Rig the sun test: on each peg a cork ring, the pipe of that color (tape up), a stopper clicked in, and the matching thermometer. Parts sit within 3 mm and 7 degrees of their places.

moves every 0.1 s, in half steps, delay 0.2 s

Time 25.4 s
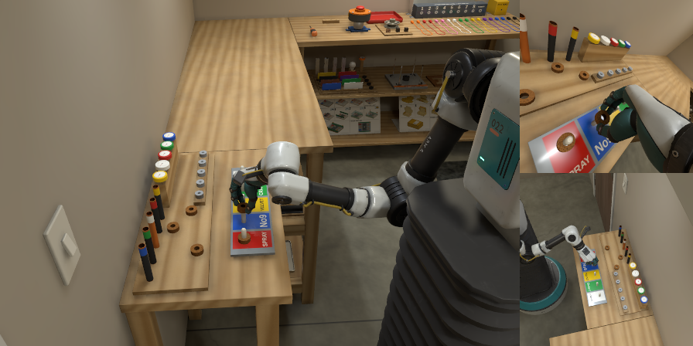C535 R487680471489599499440494580025t515528625i524568625m507567625r490541561l479540555e582664453

R499504496
R499510496
R501516498
R502532499
R502542499
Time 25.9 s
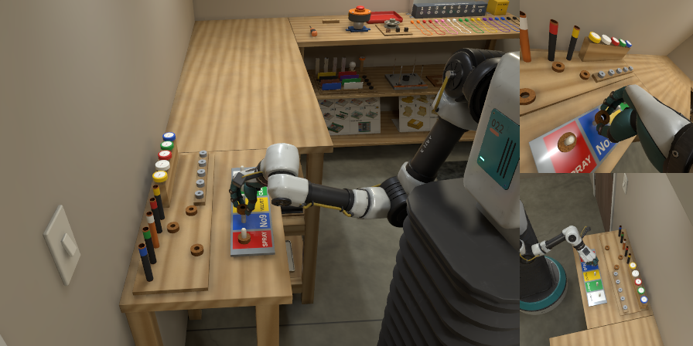C535 R487681471489599499440494580025t515528625i524568625m507567625r490541561l479540555e582664453

R501536498
R501518498
R501506498
hold
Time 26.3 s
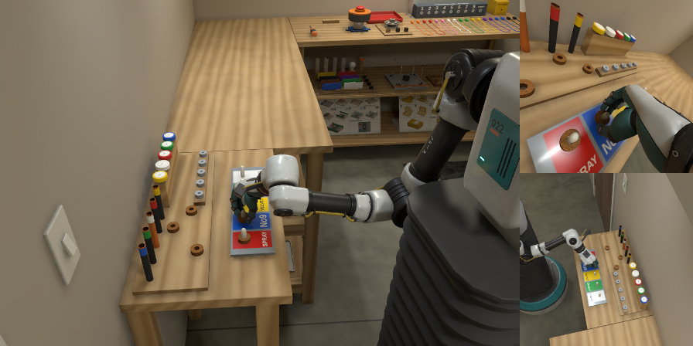C535 R487689471489599499440494580025t515528625i524568625m506567625r490541561l479540555e585665453

hold
hold
R501500498t499502500i500499500m500498500
R501504498t500501500i500500501m500499500
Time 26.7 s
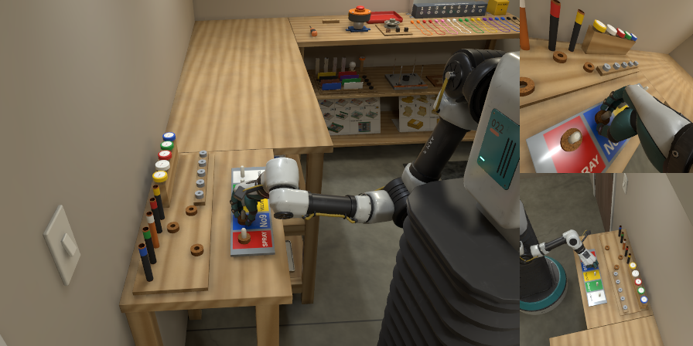C535 R487690471489599499440494580025t515528625i524568625m506567625r490541561l479540555e585665453

Rt500498500i500502500m500502500
R502498499t501496500i500505500m500505500
R502486499t500495500m500505500
R497470495i500503500
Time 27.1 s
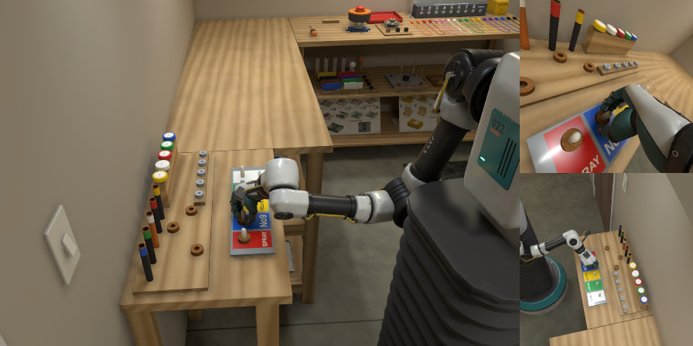C535 R487690471488599499440494580027t515527625i524569626m507568626r490541561l479540555e585665453

R474462474501500498500t500497500r500500502l500500502
R451464451501500496500i500499500
R437474435502500492500
R434484432502500492500r500500502l500500502
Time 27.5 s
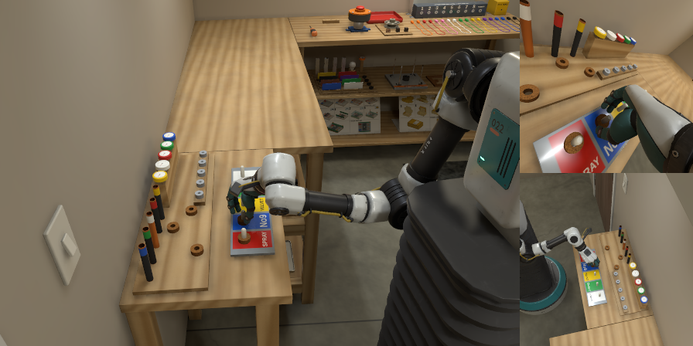C535 R484685468489599499440494580036t515522625i524573626m507572626r490541562l479540556e582664451

R433492434500500492500
R435494436500500494500r500500502
R442496440500500494500l500500501
R450498447501500496500r500499501
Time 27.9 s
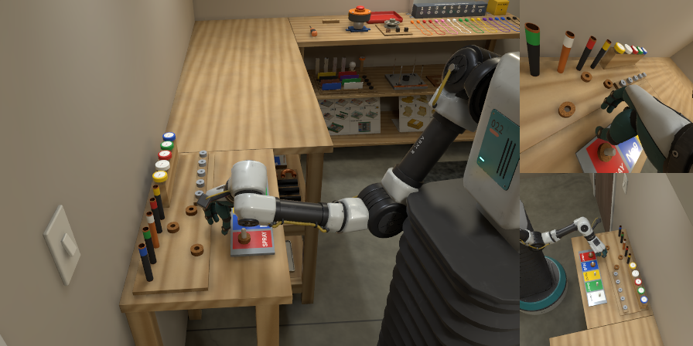C535 R470683455495600500440497580036t515521625i524572626m507572626r490541564l478540558e567658438

R460502456501500496500l500499501
R470504467
R484508481
R496510493
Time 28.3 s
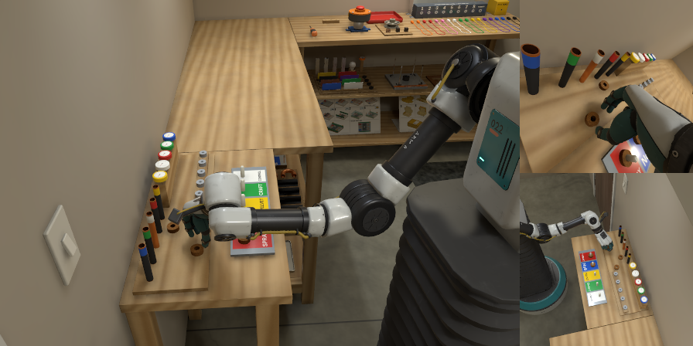C535 R460684445499600500440499580036t515521625i524572626m507572626r491540566l478539559e556649430

hold
R502500501
hold
hold
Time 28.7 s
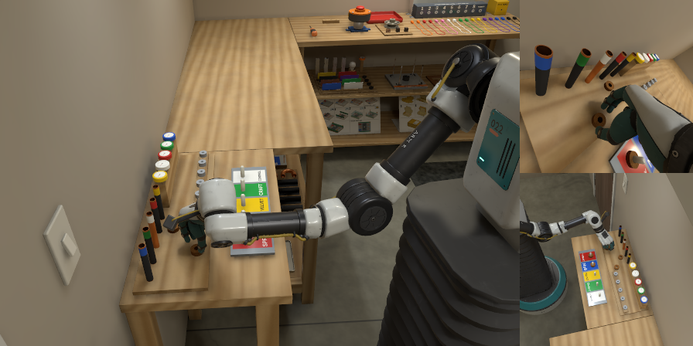C535 R458686443499600500440499580036t515521625i524572626m507572626r491540566l478539559e554648429

R502512499
R502524499t500506500i500494500m500494500
R504524499
R502512499500500500500i500493500m500494500
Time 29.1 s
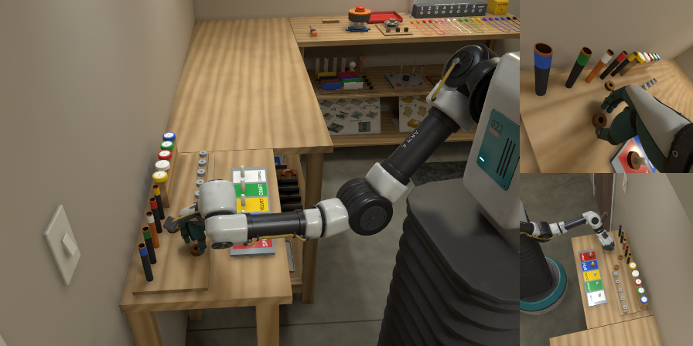C535 R458688443499600500440499580036t515522625i524572626m507572626r491540566l478539559e554648429

R502504499t500505500i500493500m500494500
Rt500500499i499493499m500499499
Rt500504499i499498499m500497499
Rt500506499i499499499r499501498l501500498
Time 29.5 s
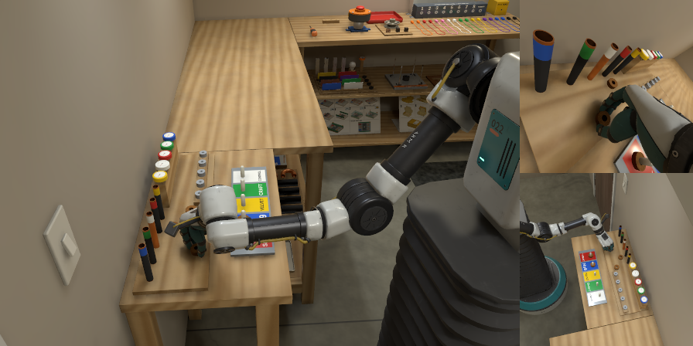C535 R458690444499600500440499580025t515526625i524565626m507566626r491540566l478539559e554648430

R506498502r500500497
R518492524l501500497
R532484548r500500497
R545474571
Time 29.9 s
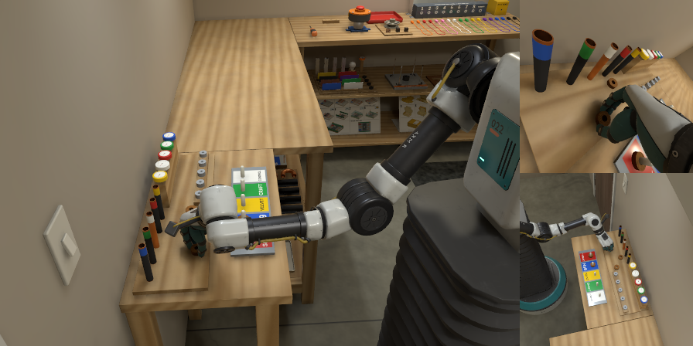C535 R459690444499600500440500580025t515526625i524565626m507566626r490540563l479539558e554648430

R552470583l500501499
R555468588
R553466587
R553466585
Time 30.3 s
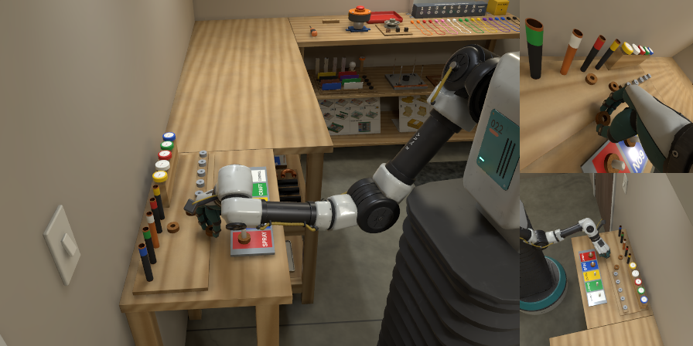C535 R468686459499600500440499580025t515526625i524565626m507566626r490540561l479540556e561654438

R553468585
R549472578500500500500
R544476572
R536486556
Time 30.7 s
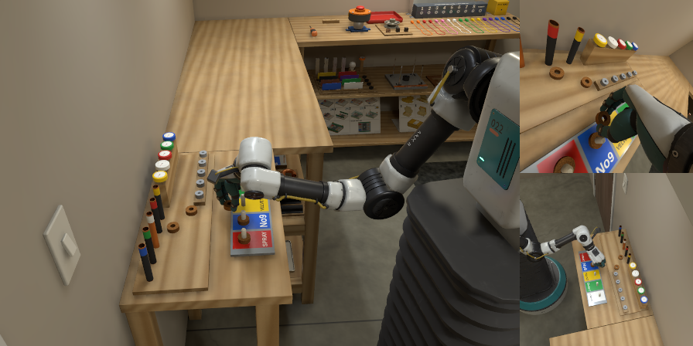C535 R478680477499600500440499580025t515526625i524565626m507566626r490540561l479540555e569659454

R528494543502500501500
R517504521
R507508506
R501506498
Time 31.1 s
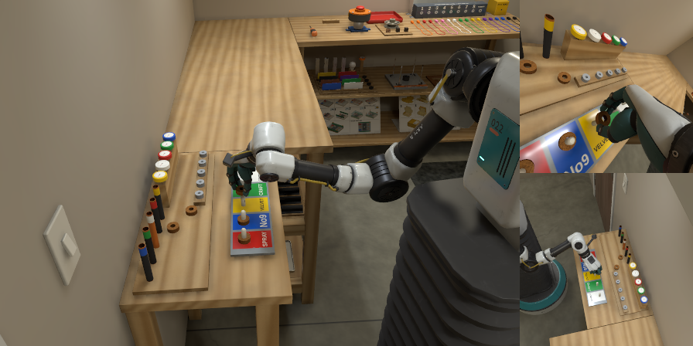C535 R485678488498600500440499580025t515526625i524565626m507566626r490540561l479540555e576659470

hold
hold
hold
R501502498
R501508496
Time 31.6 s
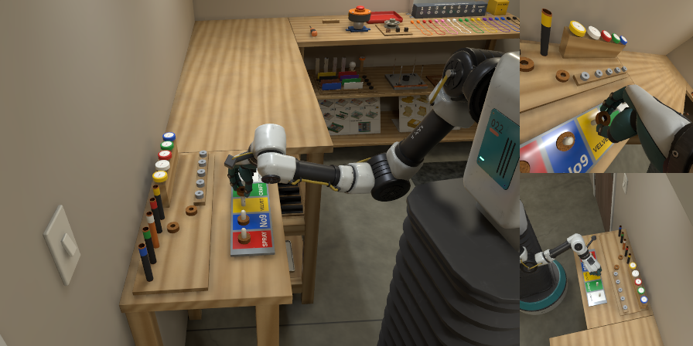C535 R485680489498600500440499580025t515526625i524565626m507566626r490540561l479540555e577659471

R501514496
R501518496
R502530499
R502542499
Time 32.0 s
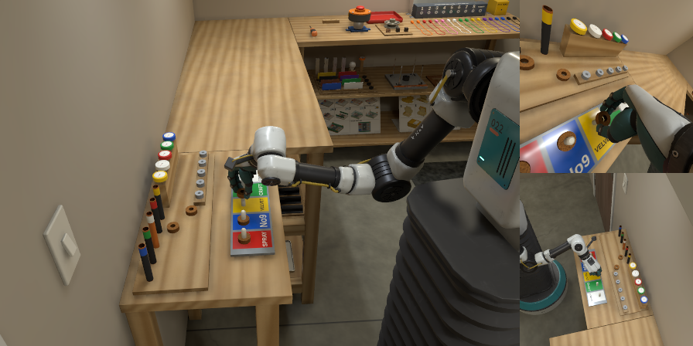C535 R485682488498600501440499580025t515526625i524565626m507566626r490540561l479540555e578659470

R502536499
R501520498
R501506498
hold
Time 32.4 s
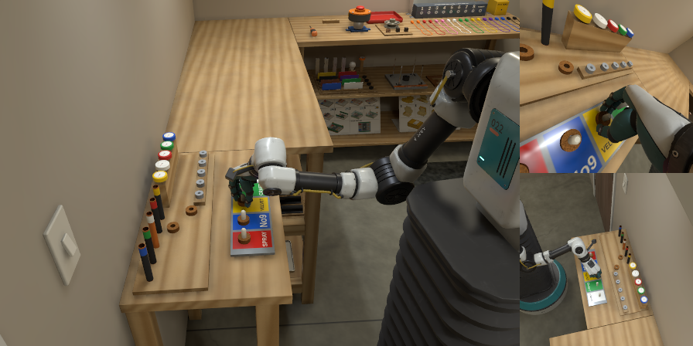C535 R485689488499600500440499580025t515526625i524565626m507566626r490540561l479540555e580660469

hold
R501500498t500504499r500501499
R501502498t500501500i500499500m500499500r500501500
R501504498t500499500i500501500m500501500r500499500
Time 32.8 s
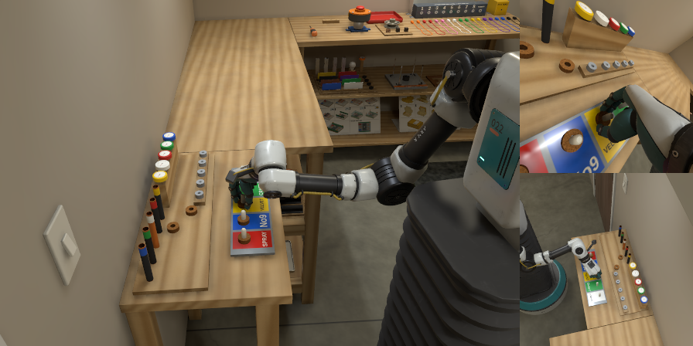C535 R485690488498600501440499580025t515526625i524565626m507566626r490540561l479540555e580660469

R501500498t500497500i500503500m500503500r500499500
R502486499t500494500i500505500m500505500
R495470495t500493500i500507500m500507500r500500502l500500502
R463462477499500504500t500496500i500505500m500504500r500501503l500499502
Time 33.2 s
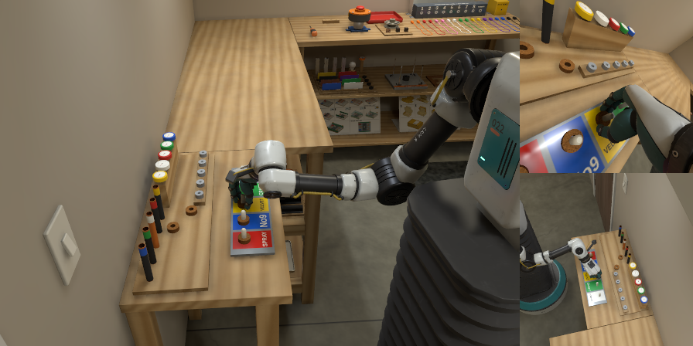C535 R485690488498600500440499580027t515526625i524566626m507568626r490540561l479540555e580660469

R425464456500500508500t500499499m500501499r500501503l500499503
R402474442499500510500t500501499r500500502l500500502
R396482440499500510500t500501500r500500502l500500502
R398490443499500510500
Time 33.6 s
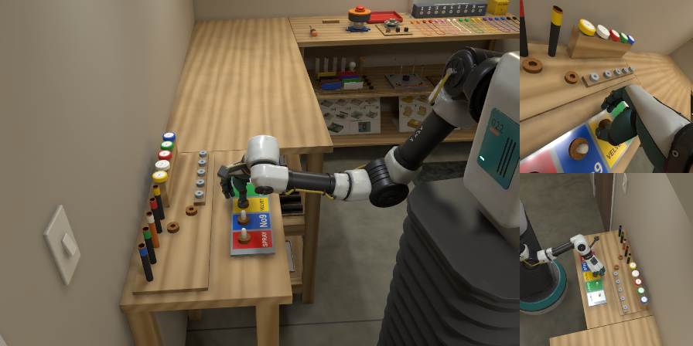C535 R478685485496600500440498580038t515520625i524573626m507573626r490541564l479539558e572659464

R401492444499500510500
R411496448499500510500
R421498455499500510500
R438502462500500508500
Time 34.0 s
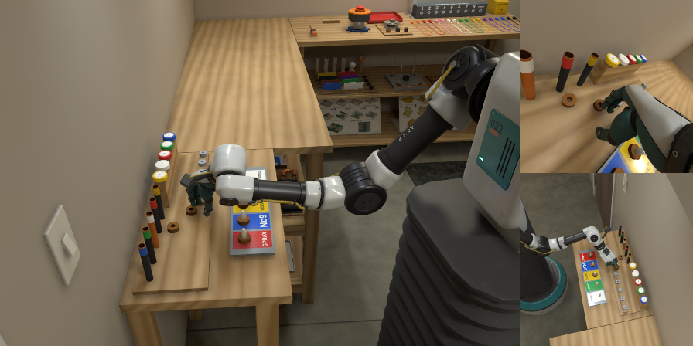C535 R456683473490599499440495580037t515521625i524573626m507572625r490541565l478539559e555651450

R452502470500500506500
R476508483501500504500
R493510496
R502508501
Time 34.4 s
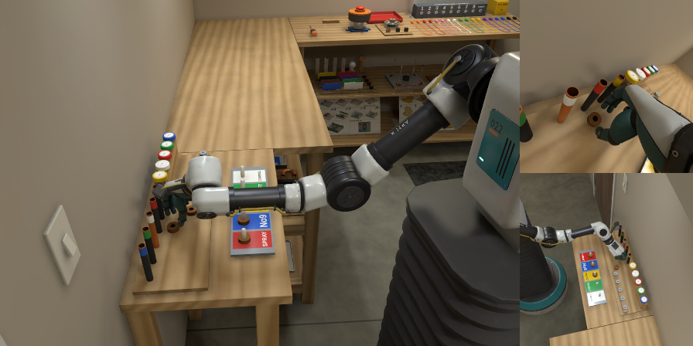C535 R442684465485599499440492580037t515521625i524573626m507572625r490541565l478539559e545642443

hold
hold
hold
hold
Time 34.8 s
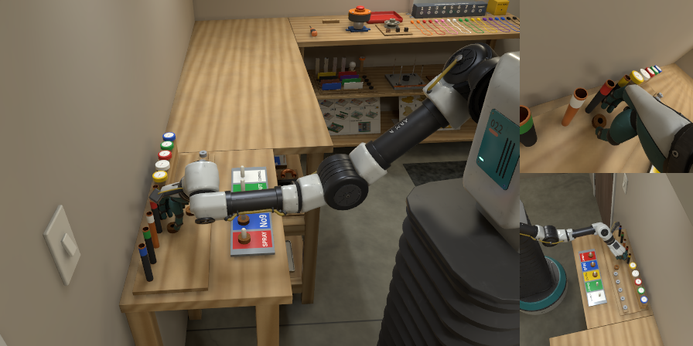C535 R440685464484599499440491580037t515521625i524573626m507572625r490541565l478539559e544641443

hold
R504496499
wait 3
R502510499
R502524499t500506500i500494500m500495500
R502524499
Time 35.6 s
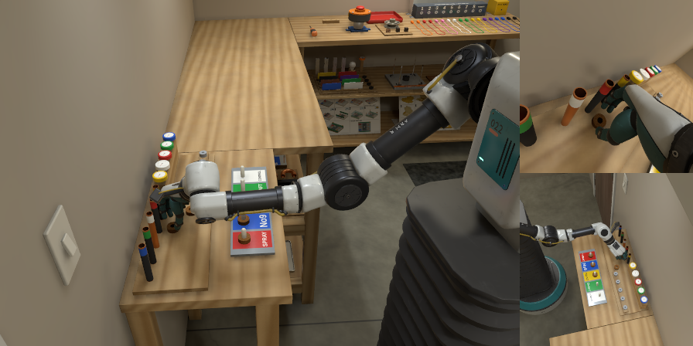C535 R441686464484599499440491580037t515521625i524573626m507572625r490541565l478539559e544641443

R501512498i500494500m500495500
Rt500505500i500493500m500495500
Rt501505500i500496500m500495500
Rt501500500i500499499m500495500
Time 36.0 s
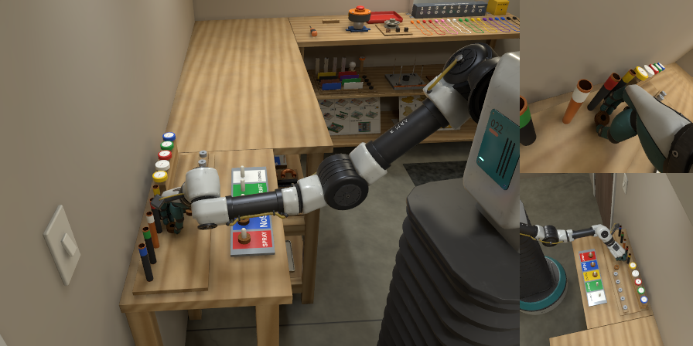C535 R440690464484599499440491580027t514525625i524567626m507567625r490541565l478539559e544641443

Rt501505499i499496499m500499500
R508500502t501506499i499495499m500499499r500500498l501500498
R522490517500492500500r500500497
R542480536500482500500l501500497
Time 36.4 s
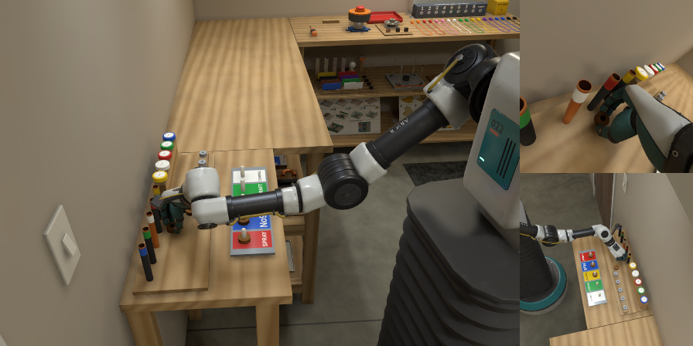C535 R440690465484599499440491580025t514525625i524566626m507565626r490541565l478539559e544641443

R559470556500474500500r500500497
R571468565500468500500
R574470568499466502500l500501498
R574472568499466502500
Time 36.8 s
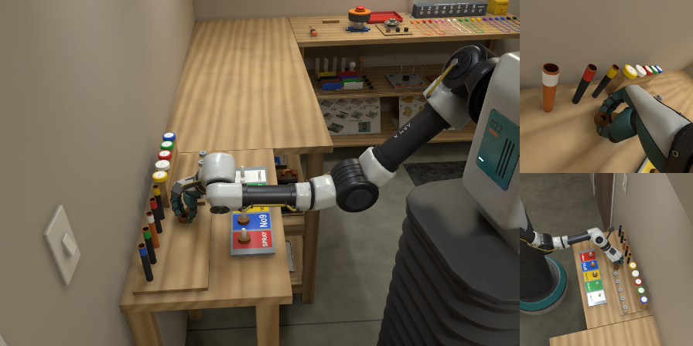C535 R449686473484599497430491571025t514526625i524565626m507565625r490540562l479539556e552649450

R573474568500466500500
R573474568500466500500
R574476568500468500500
R574478568500468500500
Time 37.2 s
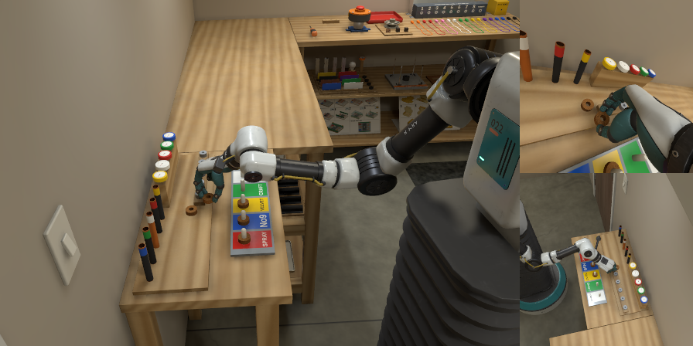C535 R464681487485599493415490552025t514526625i524565626m507565625r490541561l479540555e569655472

R568480562500470500500
R560484554500472500500
R548490542500478500500
R535498532498484499500
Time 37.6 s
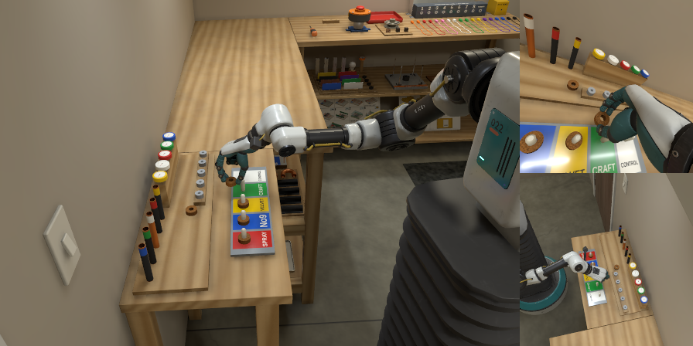C535 R479678501486599491406490532025t514526625i524565626m507565625r490541561l479540555e587644502

R518506517498492499500
R505510504
hold
R501500498
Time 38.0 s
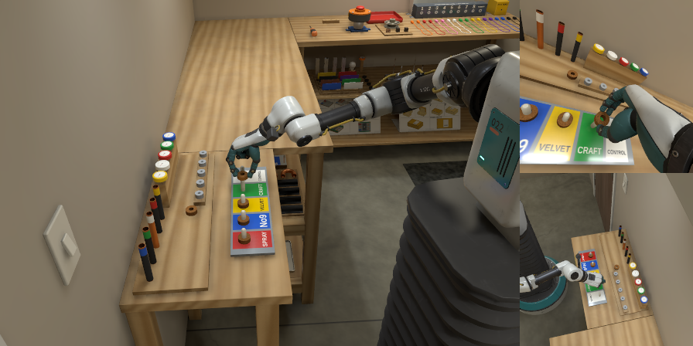C535 R485679507487599489403490522025t514526625i524565626m507565625r490541561l479540555e595625519

hold
hold
hold
hold
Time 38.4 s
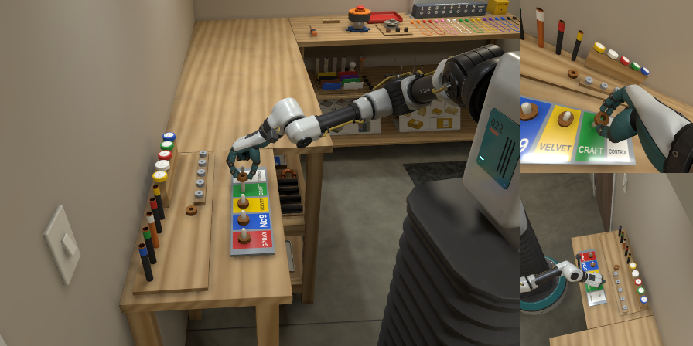C535 R485679506487599489403490523025t514526625i524565626m507565625r490541561l479540555e595626518

R499498498
R498498499
R498498499
hold
hold
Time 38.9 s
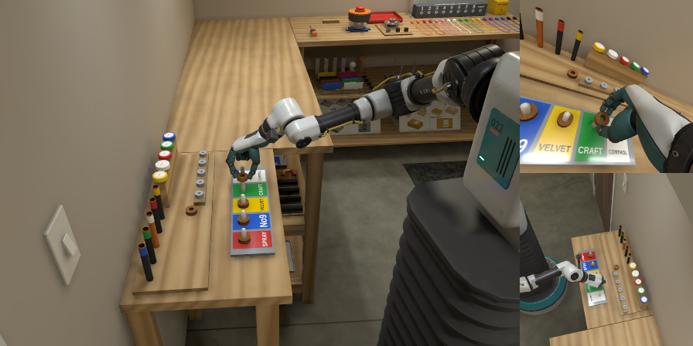C535 R485679507487599489403490523025t514526625i524565626m507565625r490541561l479540555e595626518

hold
R501500496
R501504496
R501510498
R501516498
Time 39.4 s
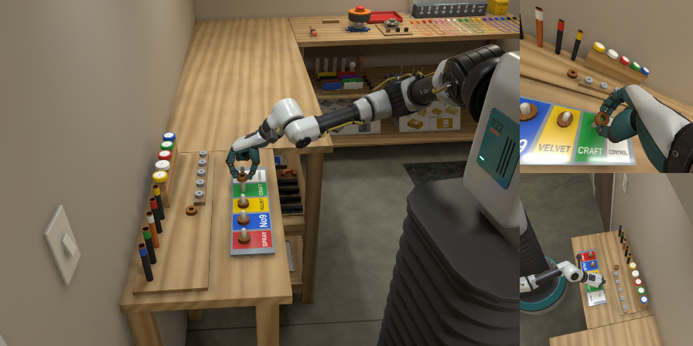C535 R485680506487599489403490523025t514526625i524565626m507565625r490541561l479540555e595627518

R501530498
R501542498
R501536498
R501520498
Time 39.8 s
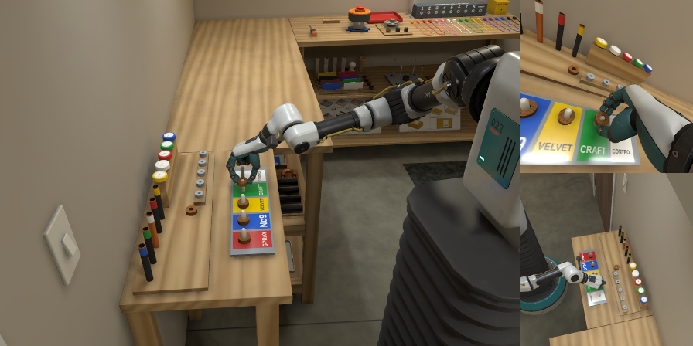C535 R485685507487599489403490523025t514526625i524565626m507565625r490541561l479540555e595632515

R501506498
hold
Rt500506499r499501500
hold
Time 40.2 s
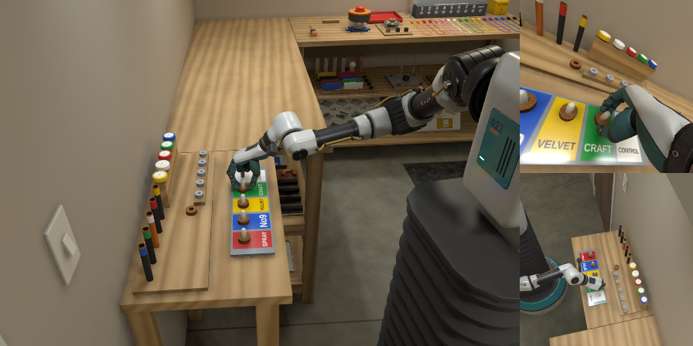C535 R485689507487599489403490523025t514526625i524565626m507565625r490541561l479540555e595637511

R501498498t500505499i500497499m500499500
R501500498t500502500i500499500m500499500r501500500
R501504498t500499500i500501500m500501500
Rt501496500i500503500m500503500
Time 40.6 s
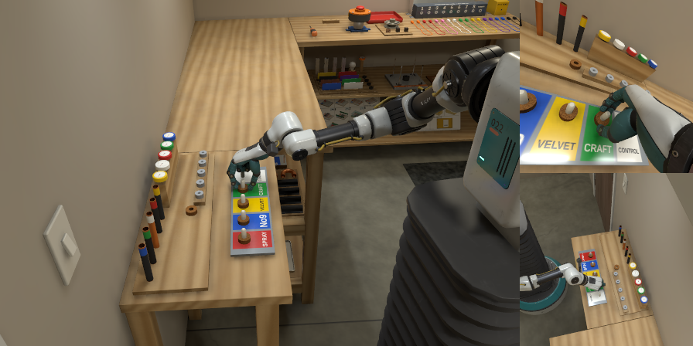C535 R485690507487599489403490523025t514526625i524565626m507566625r490541561l479540555e595637511

R501500498t501494500i500505500m500505500
R501486498t501492500i499508499m500507500r499500502l500500502
R498470493500498500500t501493500i499505500m500504500r499499503l500499503
R476462468505496497500t501498499i499502499l500498503
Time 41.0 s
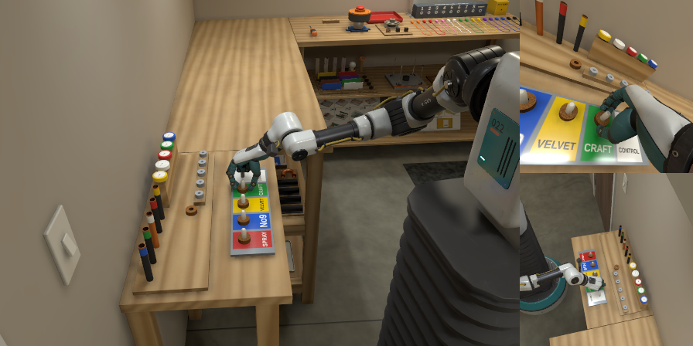C535 R485690507487599489403490523031t514523625i524569626m507569626r491541561l479540555e595637510

R452466441508494494500t500502500r500499503l500499503
R433474421508492494500t500503500r500500502
R424484421508490492500r500500502
R418492428508490492500
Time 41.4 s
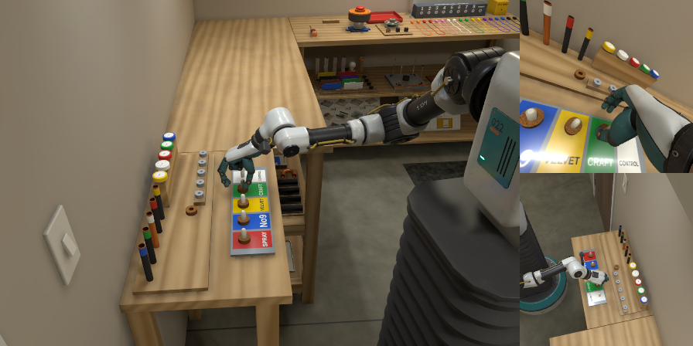C535 R479684500490599492402492520038t515520624i523573625m507572626r490540565l479539559e590641506

R420496436508492492500
R423498450508492494500
R428500461507492496500
R440502475505494497500
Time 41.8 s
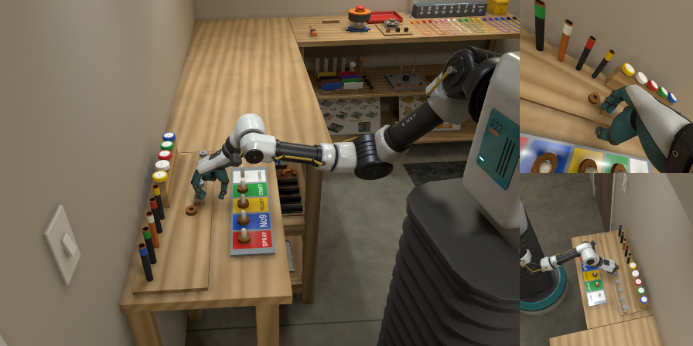C535 R462683486496600497401497513037t515521625i523573625m507572626r490540566l478539559e569651482

R453504483505496497500
R475506493
R492508498
R502506501
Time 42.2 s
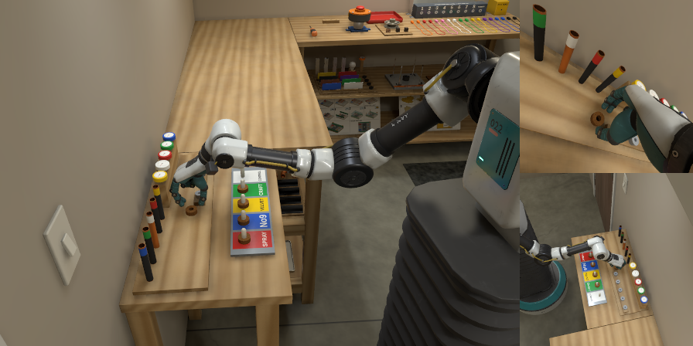C535 R450684481500600500400500508036t515521625i523573625m507572626r490540566l478539559e554647469

hold
hold
hold
hold
hold
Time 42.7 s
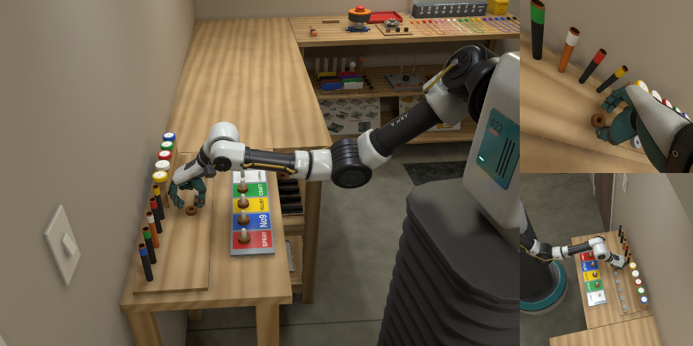C535 R450686481499600500400499509036t515521625i523573625m507572626r490540566l478539559e553646468

R505494497
hold
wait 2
R502512499
R502526499t500506500i500496501m500494500
